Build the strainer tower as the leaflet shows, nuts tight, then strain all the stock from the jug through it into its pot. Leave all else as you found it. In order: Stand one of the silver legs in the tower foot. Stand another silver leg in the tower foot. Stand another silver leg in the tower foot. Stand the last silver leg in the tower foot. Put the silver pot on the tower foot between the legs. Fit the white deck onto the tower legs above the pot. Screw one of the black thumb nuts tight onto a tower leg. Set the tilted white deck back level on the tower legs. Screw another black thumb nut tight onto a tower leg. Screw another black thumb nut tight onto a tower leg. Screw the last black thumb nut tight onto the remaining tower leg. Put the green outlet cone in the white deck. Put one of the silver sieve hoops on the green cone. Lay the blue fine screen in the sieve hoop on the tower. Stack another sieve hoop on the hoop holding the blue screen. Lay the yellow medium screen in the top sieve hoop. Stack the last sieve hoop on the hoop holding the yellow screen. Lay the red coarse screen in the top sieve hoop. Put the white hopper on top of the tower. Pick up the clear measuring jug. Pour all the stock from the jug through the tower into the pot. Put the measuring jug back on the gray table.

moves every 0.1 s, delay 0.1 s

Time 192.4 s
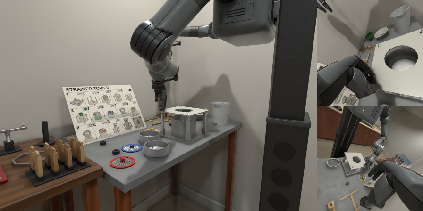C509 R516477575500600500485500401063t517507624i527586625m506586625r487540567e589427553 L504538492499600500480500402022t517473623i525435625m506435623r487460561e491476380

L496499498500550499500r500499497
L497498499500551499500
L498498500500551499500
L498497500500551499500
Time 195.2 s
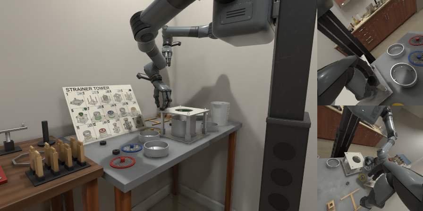C509 R516478575500600500485500401063t517507624i527586625m506586625r487540567e589427553 L504537492499600500426500567034t516479623i526428625m506429624r487458560e485455431

L501501499501451500500r500501504
L500502499501450501500t501500501r500501503
L500501499500449501500
L501501498500449501500
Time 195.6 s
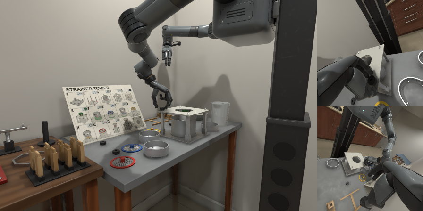C509 R516477575500600500485500401063t517507624i527586625m506586625r487540567e589427553 L504537492499600499400499497035t516479623i526428625m506427625r487459566e479459412

L501502498501450501500
L500502499501451502500
L501501499501452502500
L502501500501452501500
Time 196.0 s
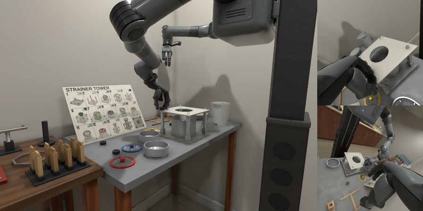C509 R516477575500600500485500401063t517507624i527586625m506586625r487540567e589427553 L503537491500600498430499429036t517479624i526427625m506427625r487460566e477461393

L502501501501452501500e536539467
L502500502501452502500
L502500501501450503500
L502499501501450503500
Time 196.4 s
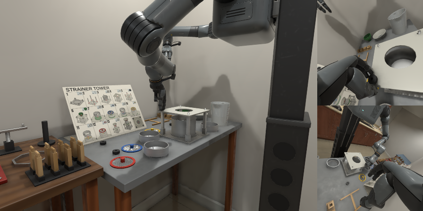C509 R515477575500600500485500401063t517507624i527586625m506586625r487540567e589427553 L503537492502600499495499400035t517479624i526427625m506427625r487460566e491475379

L502499501501450503500
L501499501500454502500
L500499501500459502500
L500499501500474502500
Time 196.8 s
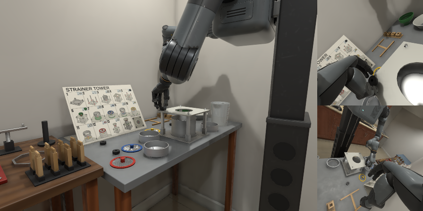C509 R516477575500600500485500401063t517507624i527586625m506586625r487540567e589427553 L503537491502600501563500423035t517479624i526427625m506427625r487460566e515491381

hold
hold
L501500500t500497500i500502500m500503500
L502502501t500494500i499506500m500506500
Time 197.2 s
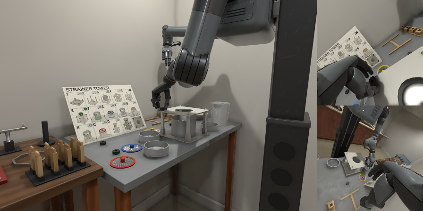C509 R516477575500600500485500401063t517507624i527586625m506586625r487540567e589427553 L502537491500600501579500439035t517479624i526427625m506427625r487460566e522494385

L502504502499501501500
L502503501499502501500t500500499i499506500m500506500
L500501501499503500500t500496499i500501499m500501499
L499501500499514499500t501490498i500503499m500503498r500500498
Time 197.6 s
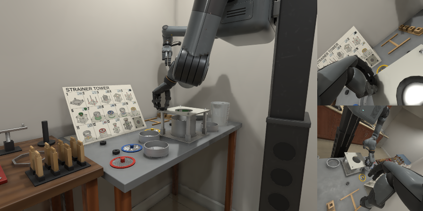C509 R516477575500600500485500401063t517507624i527586625m506586625r487540567e589427553 L503538492499600500578500438026t516476624i525433625m506433625r487460566e522494385

L499501499500529499500t502484496i500505498m500504497r500500497
L499501498500541499500t502482495i499507498m500506497
L498501498500547499500r500500497
L497501499500550499500t500485496i499508498r500500497
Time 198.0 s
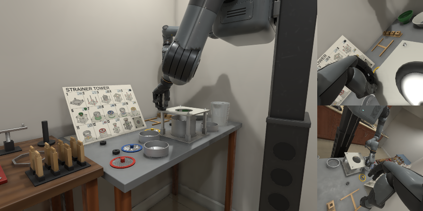C509 R516477575500600500485500401063t517507624i527586625m506586625r487540567e589427553 L504538492499600499549500413022t518473623i525434624m506435623r487460564e512490380

L497501499500551499500
L497501499500550498500r500500497
L496500498499550498500
L496500498499551498500
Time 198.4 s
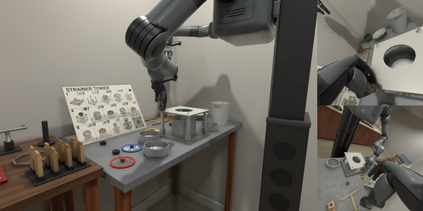C509 R516477575500600500485500401063t517507624i527586625m506586625r487540567e589427553 L504538492499600501476500403022t518472623i525434624m506435623r487460561e488473381

L496499499500551498500r500499498
L497498499500551499500
L498497499500550499500
L498497500500540498500t499487496m500507498r500499499
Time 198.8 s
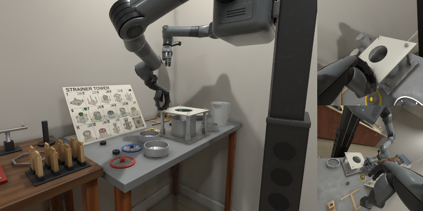C509 R516477575500600500485500401063t517507624i527586625m506586625r487540567e590427553 L504539492498600501416499446022t518471623i525433624m506434623r487459558e476459398

L500500499500490500500
L500500499
hold
hold
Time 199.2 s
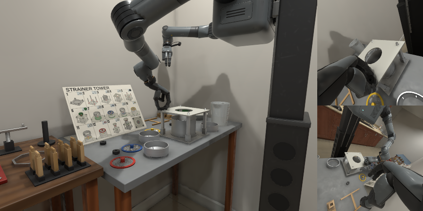C509 R516478576500600500485500401063t517507624i527586625m506586625r487540567e589427553 L504539492499600502411500455022t516472623i525433624m506434624r487458557e476458400

hold
L499499501t501491497i500506498m500505498
L499498500499501500500t500497500i500502500m500502500
L499497500498501500500t500501500i500499500m500499500
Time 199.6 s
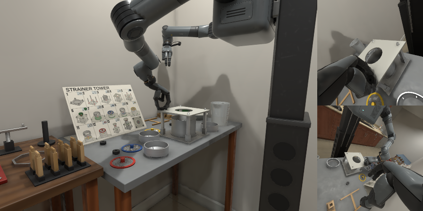C509 R516478576500600500485500401063t517507624i527586625m506586625r487540567e589427553 L504539492499600502411500455022t516472623i525433624m506434624r487458557e476458400

L499496500498498500500i500498500m500498500
L499498500499486500500t500502500i500498500m500498500
L499500500500472501500t500502500i500498500m500498500
L499502499500462502500t500503500i500497500m500497500
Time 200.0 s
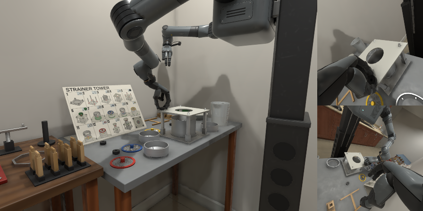C509 R516477575500600500485500401063t517507624i527586625m506586625r487540567e589427553 L504538492500600499415499448026t516473623i526430625m506431624r487458557e476458399

L500501499500457501500t500503500m500498500
L501501499500454501500e522529466
L502501500501454501500t500502500r500500501
L502501501501454502500t501502500m500499500r500501505
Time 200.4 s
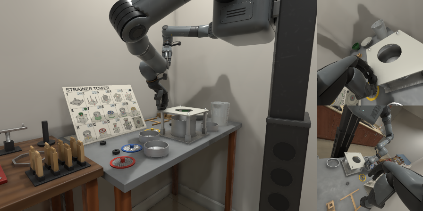C509 R516477575500600500485500401063t517507624i527586625m506586625r487540567e589427553 L503538492500600498461498408032t515476623i526427625m506429624r487458557e480464386

L501500502501454502500r500502506
L501499502501453502500m500499500r500502506
L500500501500453502500r500501505
L500500500500454502500t500501500
